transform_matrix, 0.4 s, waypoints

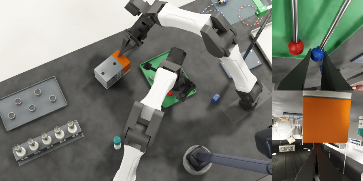R 474 1 85, -19 92 -35, -94 -28 -22, 0. L 263 -116 36, -29 -36 -89, 20 -93 31, 24. Camera -112 407 1620, 27 -23 -94, -59 -80 3
right matrix: 0.298 -0.936 -0.189 0.474 -0.284 -0.275 0.919 0.001 -0.911 -0.220 -0.348 0.085; gripper: 0.000
left matrix: 0.936 0.201 -0.288 0.263 0.089 -0.928 -0.361 -0.116 -0.340 0.313 -0.887 0.036; gripper: 0.024

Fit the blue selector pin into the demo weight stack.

right matrix: 0.298 -0.936 -0.189 0.474 -0.284 -0.276 0.918 0.001 -0.911 -0.220 -0.348 0.085
left matrix: 0.764 0.589 -0.263 0.272 0.420 -0.764 -0.489 -0.077 -0.489 0.263 -0.831 0.092; gripper: 0.014
